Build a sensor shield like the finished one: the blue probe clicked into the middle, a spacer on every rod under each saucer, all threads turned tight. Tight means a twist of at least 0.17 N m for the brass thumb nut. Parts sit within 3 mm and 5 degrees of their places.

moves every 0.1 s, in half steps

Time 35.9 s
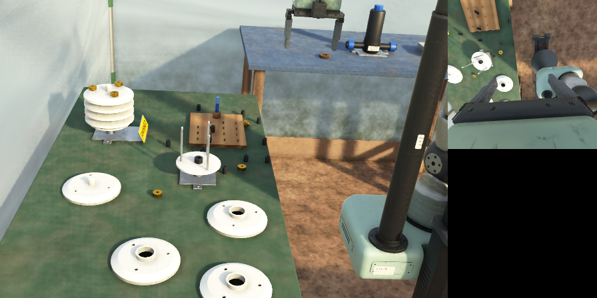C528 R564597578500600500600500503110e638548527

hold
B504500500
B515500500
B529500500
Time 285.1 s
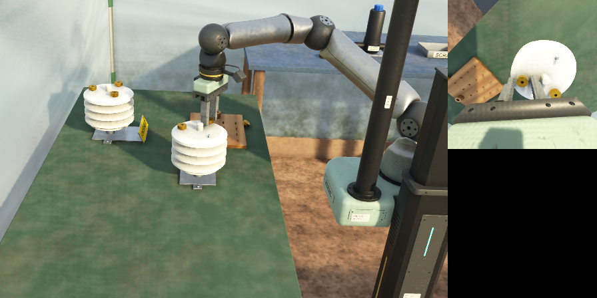C528 R502655582500600500450500413034e578601630

R500500500500594500500e507474489
R500500500500614500500
R500500500500618500500e509468483
R500500500500618500500
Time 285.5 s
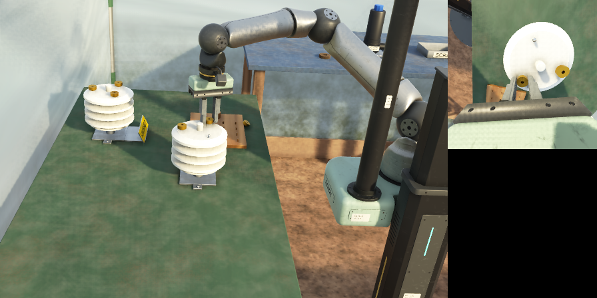C528 R502655582500600500407500464023e580595627

R500500500500618500500e509468479
R500500500500618500500
R500500500500618500500e508468474
R500500500500618500500
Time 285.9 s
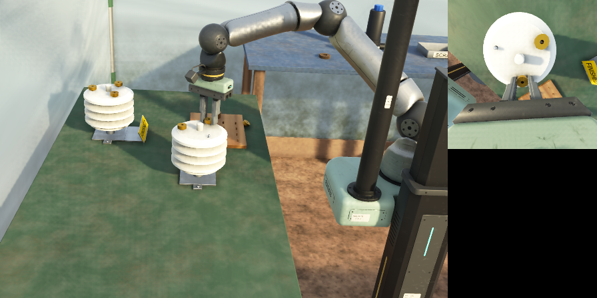C528 R502655582500600500420500560023e583587622

R500500500500618500500e507470473
R500500500500618500500
R500500500500618500500
R500500500500618500500e505474469
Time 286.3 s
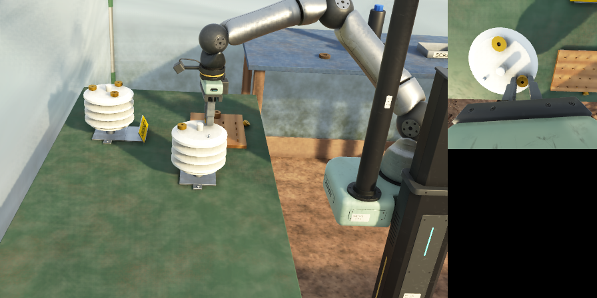C528 R502655582500600500486500599023e585580616

R500500500500616500500
R500500500500616500500
R500500500500618500500e504480467
R500500500500618500500
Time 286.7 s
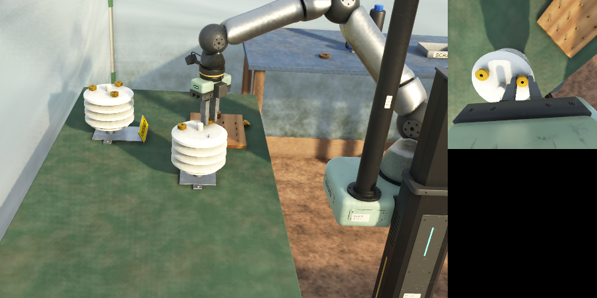C528 R502655582500600500576500565023e586575609

R500500500500618500500
R500500500500618500500
R500500500500618500500e502486471
R500500500500618500500
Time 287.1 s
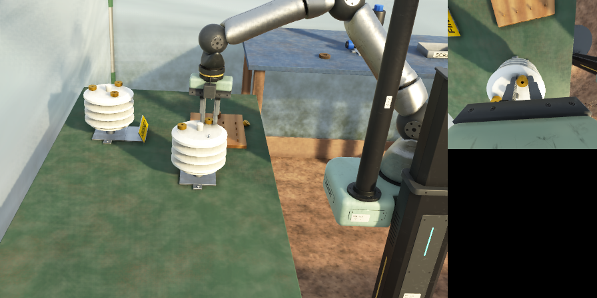C528 R502655582500600500598500481023e587571601

R500500500500616500500
R500500500500616500500
R500500500500610500500
R500500500500568500500
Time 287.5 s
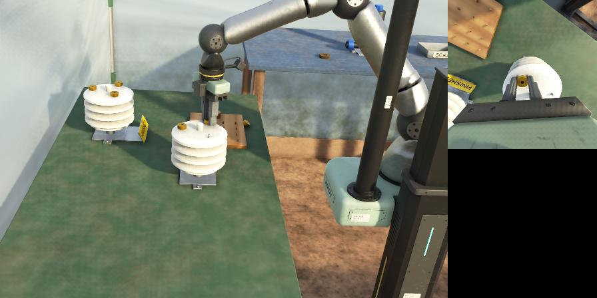C528 R502655582500600500549500413023e588569594

R500500500500524500500
hold
hold
R500500500500460500511e498506517
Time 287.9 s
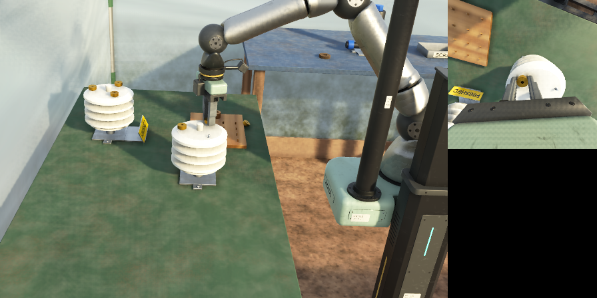C528 R502655582500600500539500408023e588568593

R500500500500422500500
R500500500500410500500
R499500498500410500500
R500500500500408500500
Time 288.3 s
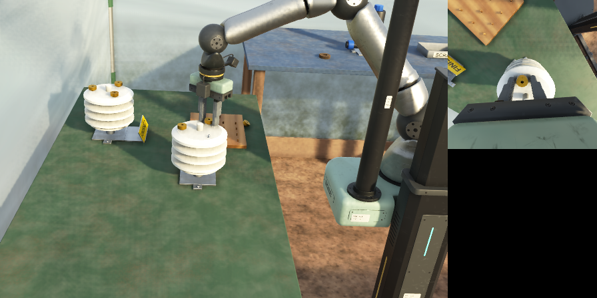C528 R502655581500600500586500449034e587570598

R500500500500414500500e496512530
R500500500500448500500
R501502502500482500500
hold
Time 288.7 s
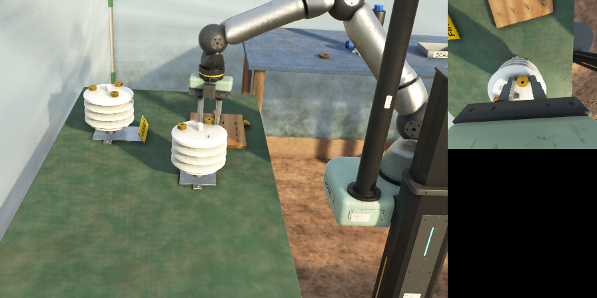C528 R502655582500600500599500489034e587572602

R500500500
R498500501500502500491
hold
R500500500500500500491
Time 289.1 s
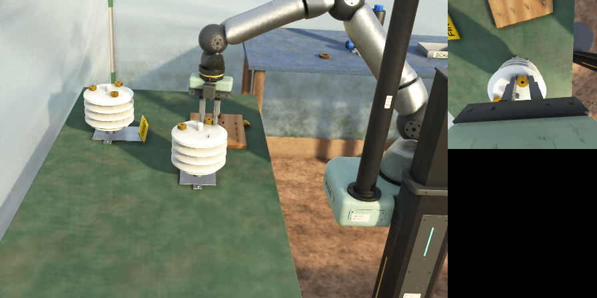C528 R502655582500600500599500488025e587572602

hold
hold
hold
R500500500500538500491
R500500500500578500500
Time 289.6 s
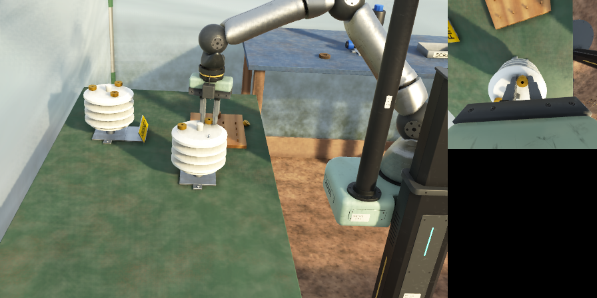C528 R502655582500600500597500477023e587571601

R500500500500590500500
R500500500500592500500
R500500500500592500500
R500500500500586500500
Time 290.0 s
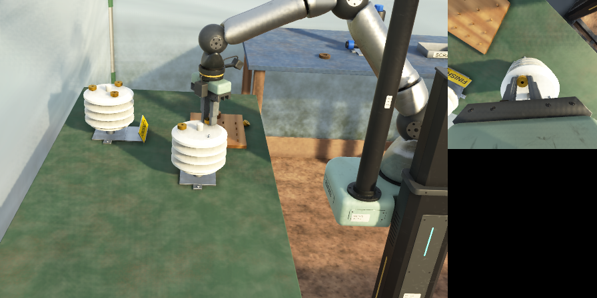C528 R502655582500600500561500420022e587569595

R500500500500554500500e500498493
R500500500500520500500
R500500500500506500500
hold
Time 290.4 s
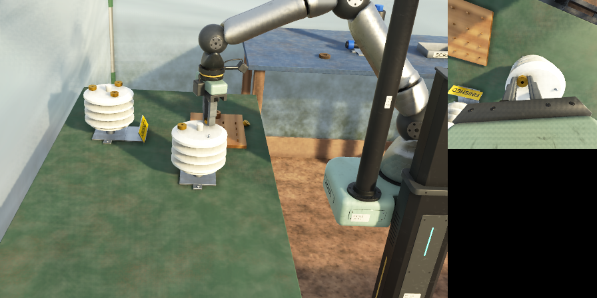C528 R502655582500600500541500409022e587569594

R500500500500502500511
hold
hold
R500500500500502500500
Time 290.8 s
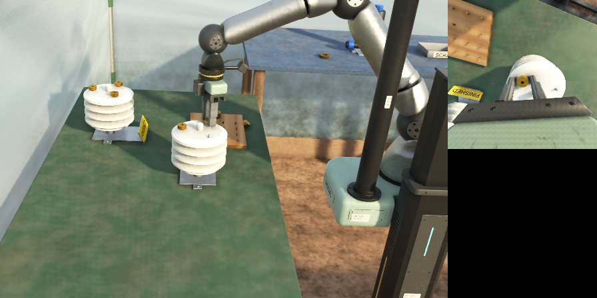C528 R502655582500600500540500408033e587569594

hold
hold
R501478502500498500500
R505460509502492499500
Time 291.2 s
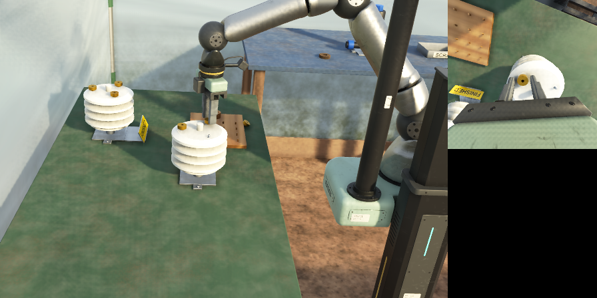C528 R502652582500600500541500409033e588568594

R520468535504472495500
R531488563506452490500
R539510577507438489500
R538524575510430490500
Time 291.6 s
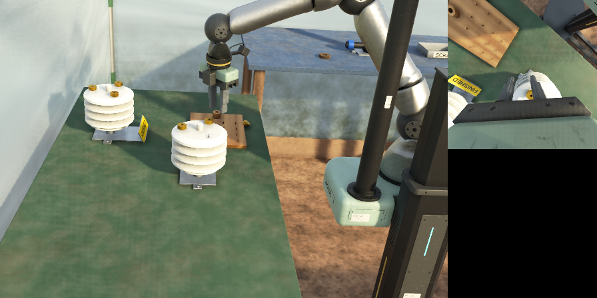C528 R509651595505600506572500431033e592566598

R536530571513428490500
R534532568516428491500
R535530565517428493500e525492523
R532530564516428495500
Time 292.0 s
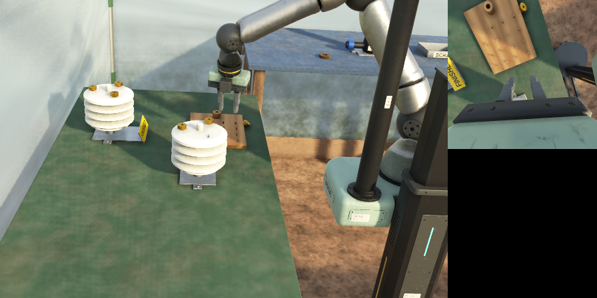C528 R516657608505598519596501473033e597565603

R530530564515428498500
R529528559515428498500
R530528561515430503500
R531530563515430505500
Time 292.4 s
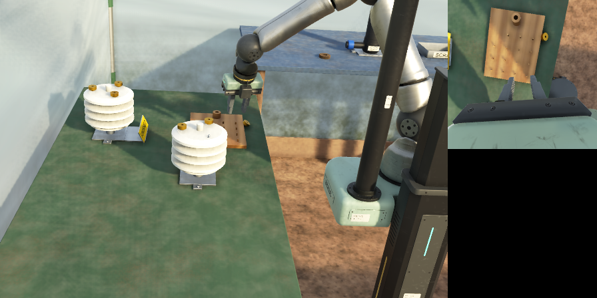C528 R523663622491595529596501527033e606561606

R530528561515428505500
R529528559514428508500
R530530561512428509500
R532530564511430512500e552504546
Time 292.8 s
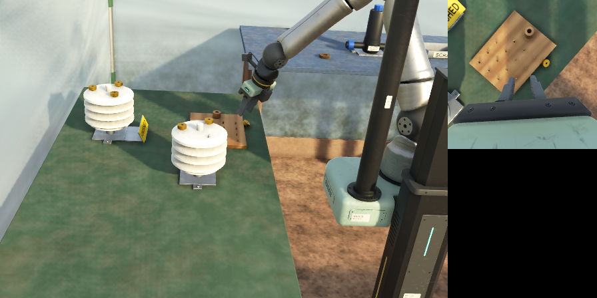C528 R530671637467590527563500578033e616559609

R530530564508432514500e559516570
R531530563505436513500
R530534561504440511500
R531534563503442512500
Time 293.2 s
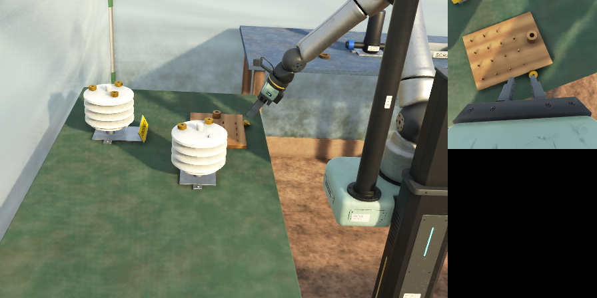C528 R537678651449585510520500598033e632566630

R521528553502456511500e595594616
R508524534502474508500
R495518512502486503500
hold
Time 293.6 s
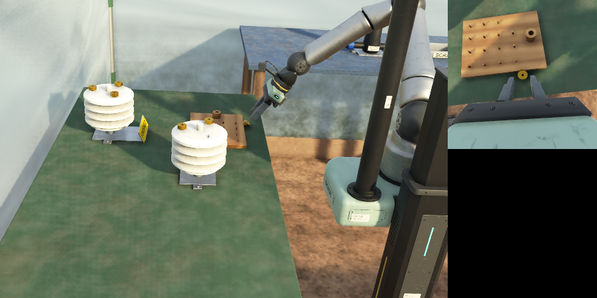C528 R539683657444583501501500600033e645582648

R501502502
hold
R500502500
hold
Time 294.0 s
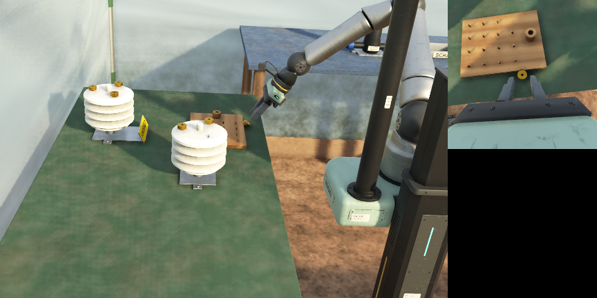C528 R539683657444583501501500600033e645582648

hold
hold
R496510500
R488518500
R482526501
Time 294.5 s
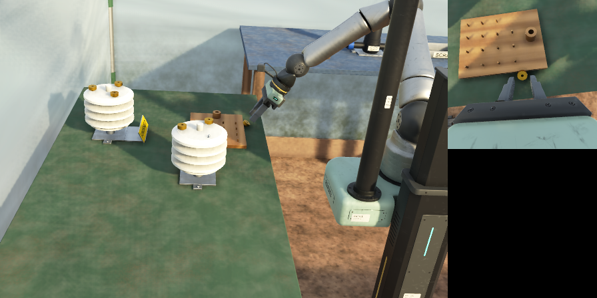C528 R537685657444583501501500600033e643583649

R481528499
R486522499
R491512501
R497508502
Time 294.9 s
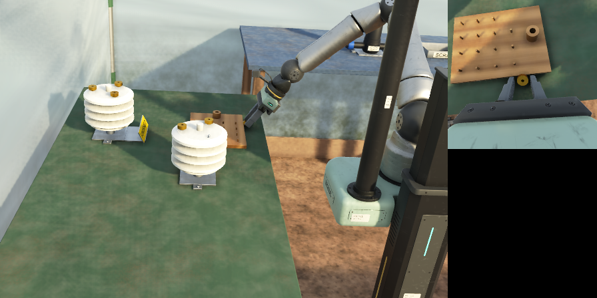C528 R534689657444583501501500600033e637584649

R498504501
hold
hold
R499500498499500498467
hold
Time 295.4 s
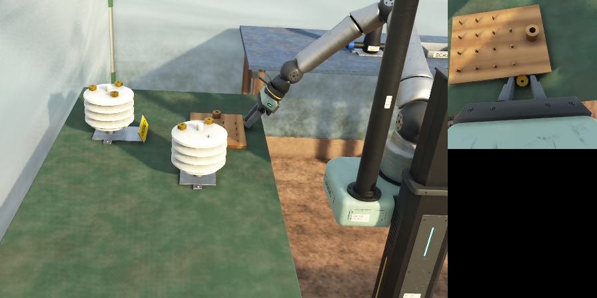C528 R534690657444583501501500600032e637584650

hold
hold
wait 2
R510480497502498499500
R517462486501492497500
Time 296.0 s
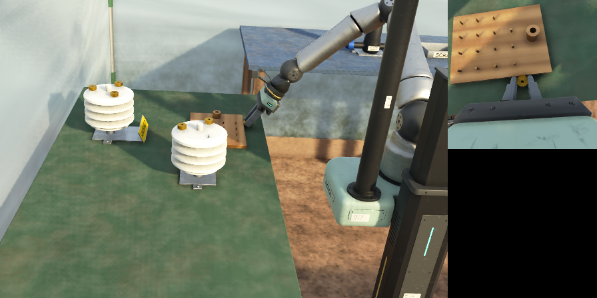C528 R535688657445583500501500600022e638584649

R507450457501476495500
R488446431501460490500
R474446411501448486500
R466450402503442485500
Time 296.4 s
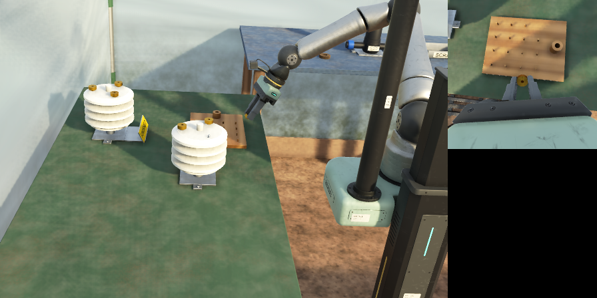C528 R533677643453587488474500597022e643587652

R463454396507436484500e440528516
R463454396509432483500e422524508
R463454399512430484500e407516496
R463454399514428485500e399508482
